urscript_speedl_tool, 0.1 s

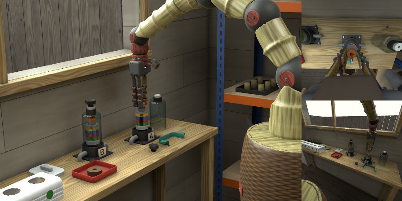R -52 524 2014, 0 100 0, 54 0 84, 32. Base. Camera 695, -1 25 97, 100 2 0

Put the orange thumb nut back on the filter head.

speedl(in_tool([0.000, 0.000, 0.000, 0.00, 0.01, 2.07]), a=5)
rq_move(217)
set_base([0.000, 0.000, 0.00])
